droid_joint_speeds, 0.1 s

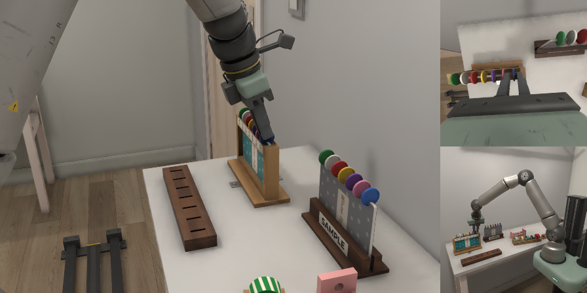R joints 67 29 25 99 -35 46 67, 390 -452 148, 0 -31 -95, -100 0 0, 16. Torso joints 472. Base. Camera -355 -192 473, 89 -21 -41, -24 -97 -4

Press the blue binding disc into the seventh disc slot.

[-0.01, -0.24, 0.07, 0.11, 0.16, 0.14, -0.04, 0.49, 0.000, 0.000, 0.000, 0.00]
